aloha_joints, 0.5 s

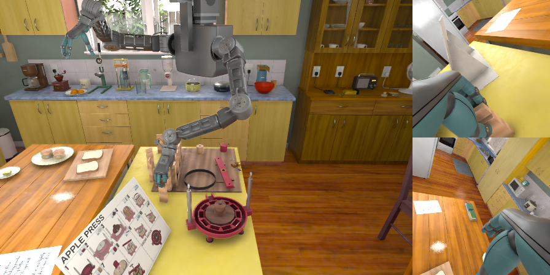R joints 92 43 -63 97 -115 94 -133, 602 -198 1525, 0 0 -100, 100 0 0, 96, tips 15 -12 123, 21 106 124, 4 106 125, -13 107 122. L joints 33 40 -71 88 7 -63 89, 527 235 973, 0 0 -100, -92 -40 0, 15, tips 15 -28 125, 24 -59 126, 6 -59 126, -10 -40 66. Torso joints 738. Base. Camera 1124 1054 1692, -67 -60 -44, -67 74 0
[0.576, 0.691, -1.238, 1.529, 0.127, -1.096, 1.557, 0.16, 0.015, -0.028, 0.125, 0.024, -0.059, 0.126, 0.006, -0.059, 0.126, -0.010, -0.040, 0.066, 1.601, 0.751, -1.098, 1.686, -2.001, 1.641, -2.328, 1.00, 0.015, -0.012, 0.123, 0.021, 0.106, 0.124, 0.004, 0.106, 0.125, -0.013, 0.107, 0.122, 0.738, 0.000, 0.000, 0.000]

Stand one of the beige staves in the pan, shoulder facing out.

[0.572, 0.705, -1.224, 1.549, 0.138, -1.114, 1.569, 0.00, 0.016, -0.044, 0.120, 0.023, -0.052, 0.123, 0.005, -0.052, 0.122, -0.010, -0.040, 0.061, 1.601, 0.750, -1.098, 1.686, -2.001, 1.640, -2.328, 1.00, 0.015, -0.012, 0.123, 0.021, 0.106, 0.124, 0.004, 0.106, 0.125, -0.013, 0.107, 0.122, 0.738, 0.000, 0.000, 0.000]
